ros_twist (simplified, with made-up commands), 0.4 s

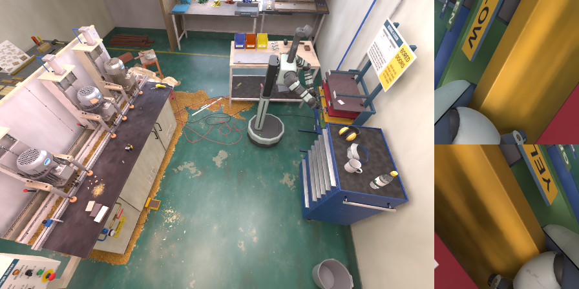R 622 -79 753, 98 17 14, 14 -1 -99, 12, tips 13 30 102, 17 55 105, 4 55 104, -11 54 101. L 616 98 752, 98 -17 12, -13 -4 99, 12, tips 13 -28 103, 18 -53 105, 4 -53 104, -10 -52 101. Base. Camera -276 -1845 2351, -14 55 -82, 98 19 -4

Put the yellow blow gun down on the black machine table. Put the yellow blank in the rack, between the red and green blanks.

right_twist: {linear: {x: 0.018, y: 0.001, z: -0.006}, angular: {x: -0.01, y: 0.12, z: 0.01}}
right_gripper: {position: 0.000}
right_thumb: {thumb_x: 0.000, thumb_y: 0.000, thumb_z: 0.000}
right_index: {index_x: 0.000, index_y: 0.000, index_z: 0.000}
right_middle: {middle_x: 0.000, middle_y: 0.000, middle_z: 0.000}
right_ring: {ring_x: 0.000, ring_y: 0.000, ring_z: 0.000}
left_twist: {linear: {x: 0.018, y: -0.001, z: -0.005}, angular: {x: -0.01, y: 0.12, z: 0.00}}
left_gripper: {position: 0.000}
left_thumb: {thumb_x: 0.000, thumb_y: 0.000, thumb_z: 0.000}
left_index: {index_x: 0.000, index_y: 0.000, index_z: 0.000}
left_middle: {middle_x: 0.000, middle_y: 0.000, middle_z: 0.000}
left_ring: {ring_x: 0.000, ring_y: 0.000, ring_z: 0.000}
cmd_vel: {linear: {x: -0.001, y: 0.000}, angular: {z: 0.000}}
